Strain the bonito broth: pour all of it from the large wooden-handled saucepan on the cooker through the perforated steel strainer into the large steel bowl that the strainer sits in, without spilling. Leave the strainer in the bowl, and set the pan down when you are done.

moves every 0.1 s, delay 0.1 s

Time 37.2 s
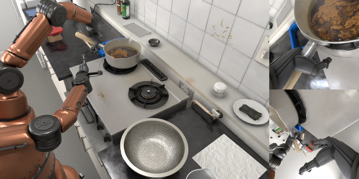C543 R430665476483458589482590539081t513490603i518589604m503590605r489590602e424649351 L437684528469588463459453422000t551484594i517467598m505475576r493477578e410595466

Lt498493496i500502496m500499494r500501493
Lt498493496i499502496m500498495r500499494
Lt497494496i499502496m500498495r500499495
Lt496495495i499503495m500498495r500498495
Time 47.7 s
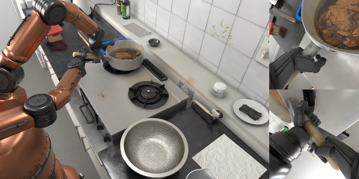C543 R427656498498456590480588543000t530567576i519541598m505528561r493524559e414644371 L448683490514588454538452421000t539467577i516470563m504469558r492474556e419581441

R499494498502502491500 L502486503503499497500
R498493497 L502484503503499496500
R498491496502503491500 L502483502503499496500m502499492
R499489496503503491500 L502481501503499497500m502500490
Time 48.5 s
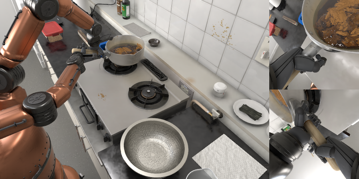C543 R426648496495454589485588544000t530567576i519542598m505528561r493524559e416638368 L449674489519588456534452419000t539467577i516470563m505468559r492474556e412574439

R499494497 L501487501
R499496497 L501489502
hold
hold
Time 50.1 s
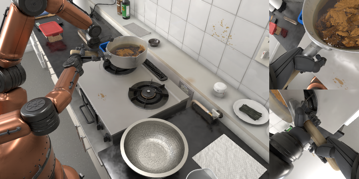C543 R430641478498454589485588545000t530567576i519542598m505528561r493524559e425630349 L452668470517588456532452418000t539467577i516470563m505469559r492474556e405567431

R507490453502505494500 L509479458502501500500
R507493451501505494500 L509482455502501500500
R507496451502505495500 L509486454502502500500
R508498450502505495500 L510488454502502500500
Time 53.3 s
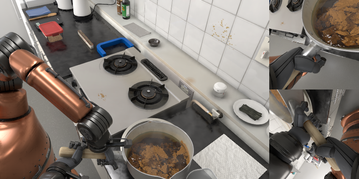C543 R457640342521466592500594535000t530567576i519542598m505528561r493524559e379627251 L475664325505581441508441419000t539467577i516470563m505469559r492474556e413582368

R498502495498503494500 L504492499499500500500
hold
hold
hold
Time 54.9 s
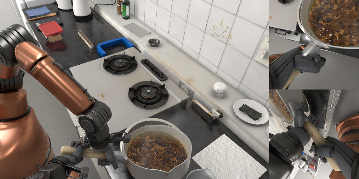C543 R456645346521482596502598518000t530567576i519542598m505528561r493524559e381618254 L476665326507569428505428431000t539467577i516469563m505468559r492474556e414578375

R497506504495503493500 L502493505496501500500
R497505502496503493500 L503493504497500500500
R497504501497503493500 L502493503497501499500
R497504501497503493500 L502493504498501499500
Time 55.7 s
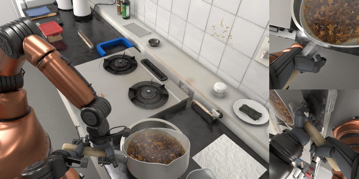C543 R456649349522493597504600506000t530567576i519542598m505528561r493524558e383609257 L475666326507560420503420440000t539467577i516469562m505469559r492474556e416577381

R497502500498502494500 L503492504499501500500
R497502500498502493500 L503492503498501500500
R498502500498503493500 L503491503498501500500
R497502501498503493500 L502491504499501500500
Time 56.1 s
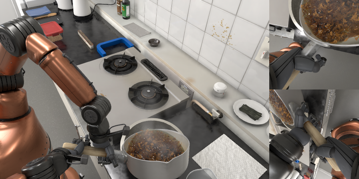C543 R456649350522497598504600502000t530567576i519542598m505528561r493524558e384607259 L475666326508556418503417444000t539467577i516469562m505469558r492474556e417576383

R497502501498503493500 L502492504499501500500
R498502500498503493500 L502492504498501500500
R498501500498502494500 L503491504498501500500
R497500501498502494500 L502490504499502500500
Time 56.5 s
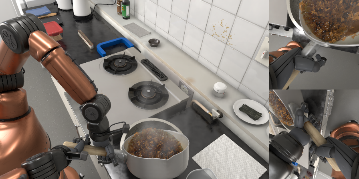C543 R456650351522502597505600497000t530567576i519542598m505528561r493524558e384604261 L475665327508552415503415448000t539467577i517469562m505469558r492474556e418576385

R497501500498502493500 L502490503499502500500m499498495
R497501500498502493500 L502490503499501500500m498498494
R498501501498503493500 L502491504498501500500m497498493
R498500501498503494500 L502491504498502500500m497499491
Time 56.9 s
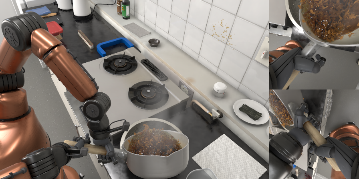C543 R456650352522506597505600493000t530567576i519542598m505528561r493524558e385600263 L475664327508549413503413451000t539467577i517469562m504468559r492474556e418575388

R498500501498502494500 L502491504499502500500m498500490
R498500500497502493500 L502491504499501500500m500500490
R498501500497502493500 L502491503498501500500
R498500501498502494500 L502491504498502499500
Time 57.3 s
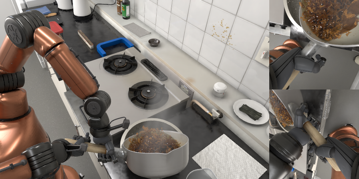C543 R456651353523511597506599487000t530567576i519542598m505528560r493524558e385596265 L475663327507544411503410456000t539467577i516469562m503468558r492474556e419575391

R498500501498502494500 L501491504498502499500
R498501500497502494500 L501492504498502500500
R498501501497502494500 L501492504498502500500
R498500501498502494500 L502492504498501500500
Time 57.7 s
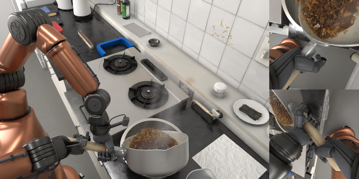C543 R455651354523516596506598482000t530567576i519541598m505528560r493524558e386593268 L475662328507540408502408460000t539467577i516469562m503468558r492474556e420575394

R498500501498502494500 L502492504498501500500
R498501501497502494500 L501492504498502500500
R498501501497502494500 L501492505498502500500
R498500501497501494500 L501492505498502500500
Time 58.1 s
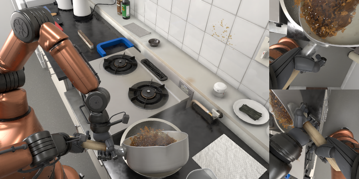C543 R455652356524521595507597477000t530566576i519541598m505528560r493524558e386588272 L475661329507534406501406466000t539467577i516469562m503468558r492474556e421575398

R498500501497501495500e497492505 L501492504497502499500
R499501501496502495500 L501492504497502499500
R499500501496502495500 L501492504497501500500
R499500500496502495500 L501492503497502500500
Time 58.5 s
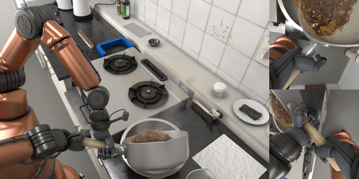C543 R455652357524526593508595471000t530566576i519541598m505528560r493525558e387586275 L475659329507529405501404471000t539467577i516470562m503468558r492474556e422575401

R499500500496502495500 L501492503497502500500
R499500500496501494500 L502491503497502499500
R499499500496501495500 L502491503496502499500
R499499500497502495500 L501492503497501500500
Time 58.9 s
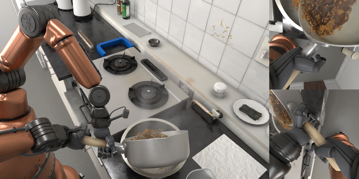C543 R455652358524532592509593465000t530566576i519541598m505528560r493525558e387582279 L475658330507523403500403477000t539467577i516470562m503468558r492474556e423576405

R499500499498502495500 L501494503499501500500
R499500498 L501495502500502500500
hold
hold
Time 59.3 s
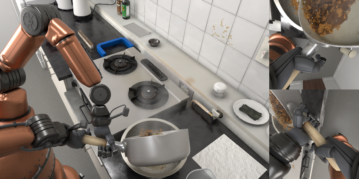C543 R456652358525535590509592462000t530566577i519541598m505528560r493525558e387580281 L475657330507519402500402481000t539467577i516470562m503468558r492474556e423576408

R499500499499501496500 L501495503499502500500
R499500500497501496500 L501493504498502500500
R499500501495502496500 L501492504497501499500
R499500501495502495500 L501492503496501499500
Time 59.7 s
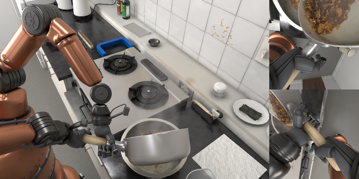C543 R456652359525538589510591459000t530566577i519541598m505528560r493525558e387580283 L476656330506516402500401484000t539467577i516470562m503468558r492474556e424576409

R499500501495501496500 L501493503495502500500
R499500500495501496500 L501493504496502500500
R499500501495502496500 L501493504496502500500
R499500501495502496500 L500492504495502499500
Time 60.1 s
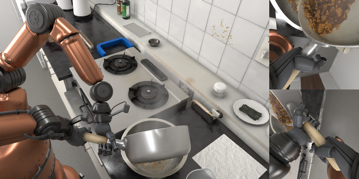C543 R456653360525546585510586451000t530566577i519540597m505528560r493525558e388576288 L476654331506507400499400493000t539467577i516470561m503468558r492474556e425578414

R499500501495501496500 L500492504495502499500
R500499501494501496500 L501492504495502499500
R500499501494502495500 L501491504495502500500
R500499501494502495500e497494510 L500491504495502500500
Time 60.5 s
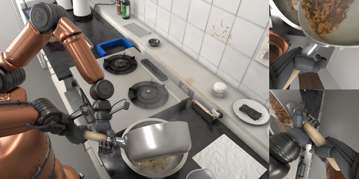C543 R456653361525552582511582444000t530566577i519540597m505528560r493525558e388574292 L476651332506499400498400501000t539467577i516470561m503468558r492474556e426579418

R499499501493501496500 L500491504494502499500
R499500501493501496500 L500492505494502499500
R500500503493501496500 L501492506494502499500
R500500504493502496500 L501491507494502499500
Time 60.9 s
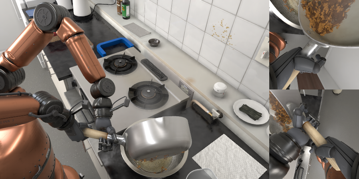C543 R456654362526559576512576436000t530566577i519540597m505528560r493525558e389573296 L476649334506489401497401511000t539467577i516470561m503468558r492474556e427581422

R500500504493502496500 L500491507493502499500
R499500504492501496500 L499491508493502499500
R499500505492501496500 L499492509493502499500
R499501506492501496500 L500491510492502498500
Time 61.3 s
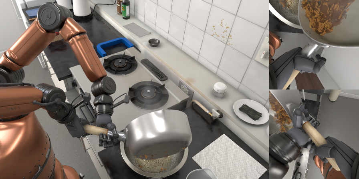C543 R457654364527567569513568428000t530566577i518540597m505528560r493525558e391572301 L476646337505478403496402522000t539467577i516470561m503468558r492474556e428583427

R499501506491501496500 L499491510492502498500
R499501506491501495500 L499491510492502498500e502508514
R499501505491502495500 L498492510492502498500e502509514
R498501506491502496500 L498492511492502498500e501507511
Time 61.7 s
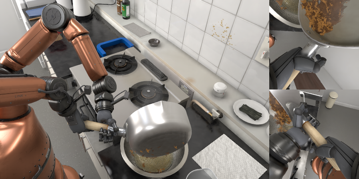C543 R457655368529576559514557419000t530566577i518540597m505528560r493525558e394571310 L476643341504464407494407536000t539467577i516470561m503469558r492474556e429588435

R498501506491501496500 L498492511492502499500e501507509
R498501505491501495500 L498492511492502498500e501507509
R498502505490501495500 L497492511491502498500e502508509
R498502505490501496500 L497493511491502498500m502497495e502508508
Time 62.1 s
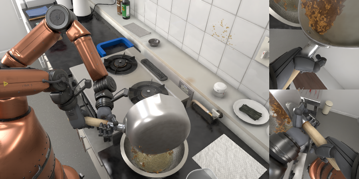C543 R456656370530581549515547413000t530566577i518540597m505528560r493525558e396572315 L475640345503453412493412546000t539467577i516470561m503469558r492474556e429590438

R499502506491501496500 L498493512492502498500m503497495e502509508
R499503505491501495500 L498493511492502498500m503497495e501509508
R499503505490501495500 L497494511491501497500t500500499m503498493e502509507
R498503505490501496500 L497495511492501498500t499500497m502499491
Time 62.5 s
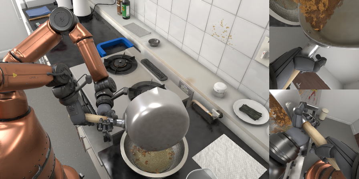C543 R456658373532588536516532407000t530566577i518540597m505528560r493525558e399573324 L475638351502440420491420560000t539467577i517470561m506467558r492474556e430595443

R499503505491502496500 L498495511492501498500m500500490
R499503505492501495500 L498495510492501498500
R499503504492501495500e499501519 L498495510493501498500
R499503503493501496500e498500520 L498496509494501498500
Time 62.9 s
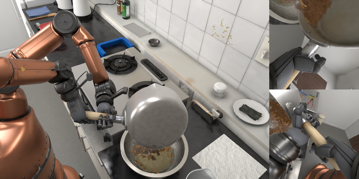C543 R456659375534590526517522404000t530566577i518540597m505528560r493525558e401575330 L474637355500431427490428568000t538467574i517470561m505468558r492474556e431599446

R498502503494501496500 L498497508495501498500
R499502502494501496500 L498497507495501499500
R499502501495501496500e498501513 L498497506496501499500
R499501501496501497500 L499497505497501499500
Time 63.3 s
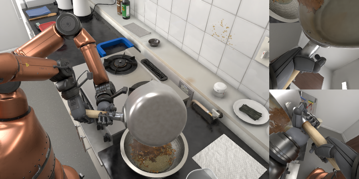C543 R455661376535592517517512402000t530566577i518540597m505528560r493525558e401576338 L473637359499425434489435575000t538467574i517470561m505468558r492474556e432603448

R499501500497501497500 L499497504498501499500
R500501500 L499498503499501499500
R500500499499501497500
R499500499 L499498501500501500500
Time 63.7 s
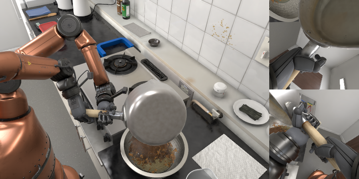C543 R455661377536592514516509402000t530566577i518539597m505528560r493525558e401576340 L473636360498423437489437577000t538467574i517470561m505468558r492474556e432604449

hold
hold
L500498500501501499500
hold
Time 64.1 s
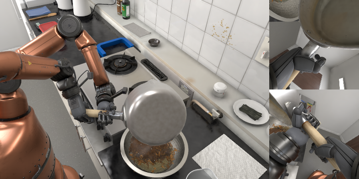C543 R455662377536592513516508402000t530566577i518539597m505528560r493525558e401577340 L473636360498422437489438577000t538467574i516470561m505468558r492474556e432605449

hold
hold
hold
hold
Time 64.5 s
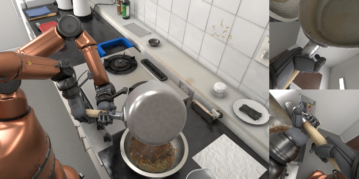C543 R455662376536592513516508402000t530566577i518539597m505528560r493525558e401577340 L473637360498422437489438577000t538467574i516470561m505468558r492474556e432605449

hold
hold
hold
hold
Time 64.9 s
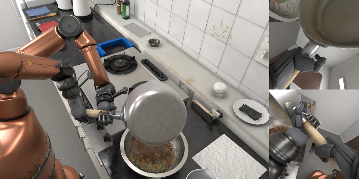C543 R455662376536592513516508402000t530566577i518539597m505528560r493525558e401577340 L473637360498422437489438577000t538467574i516470561m505468558r492474556e432605449

hold
hold
hold
hold
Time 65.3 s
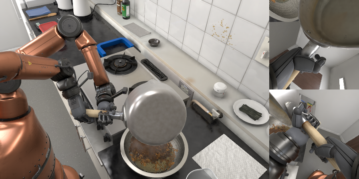C543 R455662376536592513516508402000t530566577i518539597m505528560r493525558e401577340 L473637360498422437489438577000t538467574i516470561m505468558r492474556e432605449

hold
hold
hold
hold
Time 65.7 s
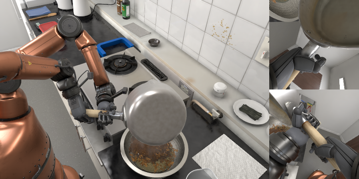C543 R455662376536592513516508402000t530566577i518539597m505528560r493525558e401577340 L473637360498422437489438577000t538467574i516470561m505468558r492474556e432605449

hold
hold
hold
hold
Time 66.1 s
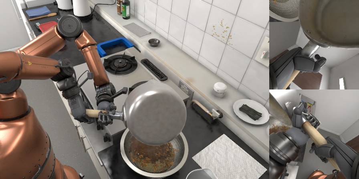C543 R455662376536592513516508402000t530566577i518539597m505528560r493525558e401577340 L473637360498422437489438577000t538467574i516470561m505468558r492474556e432605449

hold
hold
hold
hold
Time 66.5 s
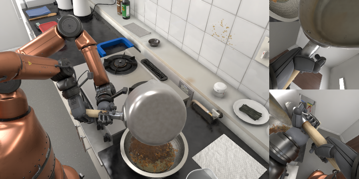C543 R455662376536592513516508402000t530566577i518539597m505528560r493525558e401577340 L473637360498422437489438577000t538467574i516470561m505468558r492474556e432605449

hold
hold
hold
R500499498 L499498500502501500500
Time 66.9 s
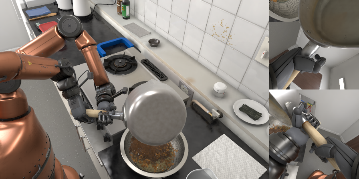C543 R455662376536592513516508402000t530566577i518539597m505528560r493525558e401577340 L473637360498422437489438577000t538467574i516470561m505468558r492474556e432605449

R500498497503500498500 L500498498503501500500
R500496495507500498500 L500499493507501500500
R500494492511501499500 L501500487512501501500
R501492489516501499500 L502501482517500502500
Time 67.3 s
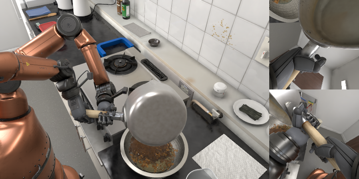C543 R455661376535592519517514402000t530566577i518539597m505528560r493525558e400576338 L474637358499426433489433573000t538467574i516470561m505468558r492474556e432603448

R501490486519500500500 L503502478520500502500
R501490484520500500500 L503503477521501503500
R501490483520500500500 L503504477521500503500
R501490483520501500500 L503506478521500503500
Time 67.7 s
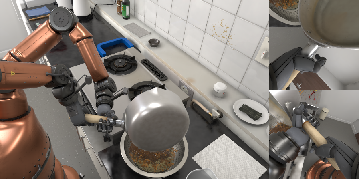C543 R456657371531583546516543411000t530566577i518539597m505528560r493525558e395570320 L475640347502450414492414550000t538467574i516470561m505468558r492474556e429591440

R501490483520501500500 L503507479522500503500
R501490483520500500500 L503507480522500503500
R500490483520500501500 L502507482521500503500
R498490485520500501500 L500507486522500503500
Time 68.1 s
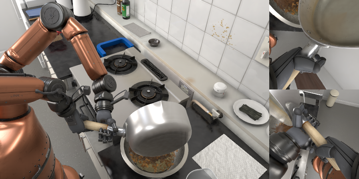C543 R456653366528570566513565425000t530566577i518540597m505528560r493525558e391569309 L476644339504474404496404526000t538467574i516470561m505469558r492474556e428585432

R497490490520500500500 L499507492522500503500
R495490500520500500500 L497506504521499503500
R492490510520500500500 L495505516521499503500
R489489522520499500500 L492505530521498503500
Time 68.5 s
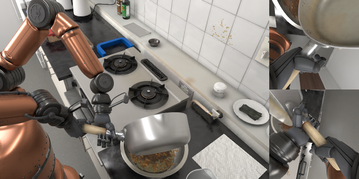C543 R455649365524549584510585448000t530566577i518540597m505528560r493525558e387571297 L475648337506503400500400497000t538467574i516470561m505469558r492474556e423577421

R487490530519498501500 L491505539521497503500
R487491534519498501500 L490506545521497503500
R488492534519498501500e514519486 L490506546520497504500
R488492534519498502500 L489506547520497504500
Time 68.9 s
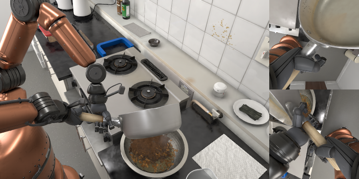C543 R449644381518522596507597477000t530566577i518540597m505528560r493525558e392579289 L470653355510534406506406466000t538467574i516470561m505469558r492474556e411568418

R488492534519498502500 L489505547520497504500
R488492534518499502500 L489503548518497505500
R489492534517499502500 L490502549518497505500
R490493534516498502500 L490502548517497505500
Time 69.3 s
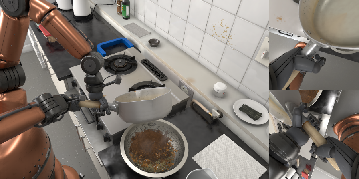C543 R445640394514500599503600500000t530566577i518540597m505528560r493525558e399587286 L466656372512555417513416447000t538467574i516470561m505469558r492474556e406565419

R490494532516498502500 L490502548517497505500
R491496532516499503500 L490503548517497505500
R491497532516499503500 L490503548517497505500
R491499533515499502500 L490503549516497505500
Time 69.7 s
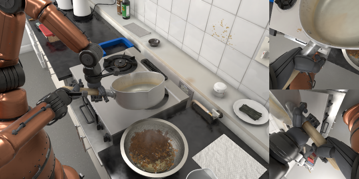C543 R441637408509478597496597523000t530566577i518540597m505528560r493525558e410600288 L462658392511573433520432429000t538467574i516470561m505469558r492474556e401563422

R491501535513499502500 L490503550514497504500
R490502538510498502500 L489503551511497503500
R489503541507498501500 L489503552508496502500
R489504544504499500500 L489502553505496502500
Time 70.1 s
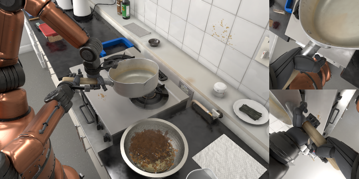C543 R437637424506461592490591539000t530566577i518540597m505528560r493525558e420615296 L458661413510584447527447420000t538467574i516470561m505469558r492474556e399562425

R489504546503499500500 L488501554503497502500
R489504548502499500500 L488501555503497501500m499497495
R489504547502499499500 L488502554502497501500m498497495
R489504546502499499500 L489501553502497501500m498498494
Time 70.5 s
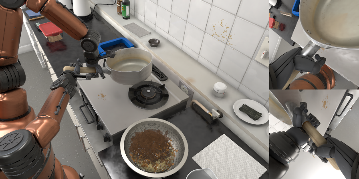C543 R432638445503458591487590542000t530566577i518540597m505528560r493525558e426620314 L454663435511587451531450419000t538467574i516470561m505468558r492474556e396563431

R490505546501499499500 L489502553502496501500m499499493
R489506547501499499500 L488503554502496501500m500499491
R489508548501498499500 L488504554502497501500m501500490
R490509548500498499500 L488506554501497501500
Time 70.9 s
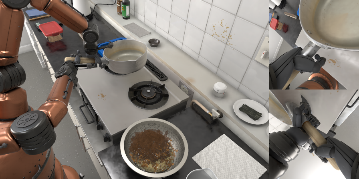C543 R427640468498455589484588544000t530566577i518540597m505528560r493525558e427626339 L449666460513588454536453420000t538467574i516470561m504468558r492474556e396565436

R490511549500499499500 L488507554501497500500
R490511548500499499500 L488508554501497500500m501497495
R490511546500499498500 L488508552500497500500
R491510540500499498500e481518541 L490507545500497500500
